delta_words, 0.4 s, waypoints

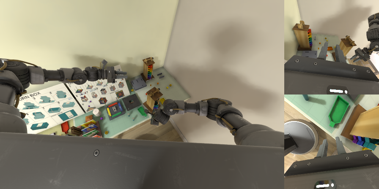R 78 746 251, -19 94 29, 21 -25 95, 27. L -118 490 471, 94 28 22, 23 -1 -97, 25. Base. Camera 799, 0 85 53, 100 0 0

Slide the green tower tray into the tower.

R left 29 down 3 away 20 tipnear 4 cw 28 tipleft 13 L right 0
